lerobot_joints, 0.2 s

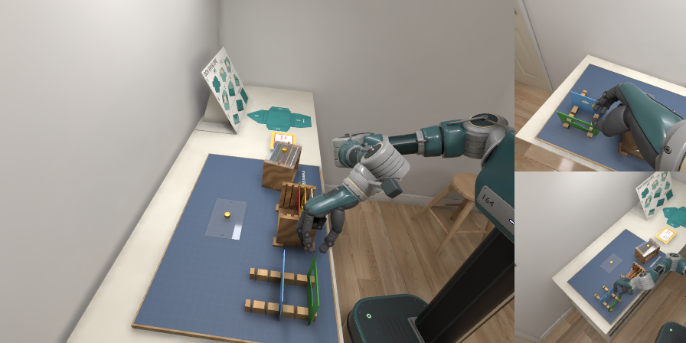R joints 65 24 -56 113 36 -94 88, 562 45 158, 13 40 -91, 97 -25 3, 12, tips 15 33 124, 24 60 126, 6 61 125, -10 40 66, -22 39 59. Torso joints 620. Base. Camera 772 401 642, -15 -78 -61, -99 13 6
{"j1.pos": 65.0, "j2.pos": 24.2, "j3.pos": -56.0, "j4.pos": 112.7, "j5.pos": 36.1, "j6.pos": -94.4, "j7.pos": 88.3, "grip.pos": 13, "thumb_x.pos": 14.8, "thumb_y.pos": 33.4, "thumb_z.pos": 124.3, "index_x.pos": 23.7, "index_y.pos": 60.4, "index_z.pos": 125.8, "middle_x.pos": 6.0, "middle_y.pos": 60.7, "middle_z.pos": 124.9, "ring_x.pos": -9.8, "ring_y.pos": 40.1, "ring_z.pos": 65.9, "little_x.pos": -21.6, "little_y.pos": 39.5, "little_z.pos": 59.0, "t1.pos": 619.7, "forward.pos": 0.0, "left.pos": 0.0, "turn_left.pos": 0.0}

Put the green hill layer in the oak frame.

{"j1.pos": 63.9, "j2.pos": 19.7, "j3.pos": -58.6, "j4.pos": 109.8, "j5.pos": 32.3, "j6.pos": -93.1, "j7.pos": 89.8, "grip.pos": 12, "thumb_x.pos": 14.5, "thumb_y.pos": 32.7, "thumb_z.pos": 124.4, "index_x.pos": 23.7, "index_y.pos": 60.5, "index_z.pos": 125.8, "middle_x.pos": 6.0, "middle_y.pos": 60.8, "middle_z.pos": 124.9, "ring_x.pos": -9.9, "ring_y.pos": 39.8, "ring_z.pos": 65.8, "little_x.pos": -21.4, "little_y.pos": 39.5, "little_z.pos": 58.4, "t1.pos": 619.7, "forward.pos": 0.2, "left.pos": 0.0, "turn_left.pos": 0.0}
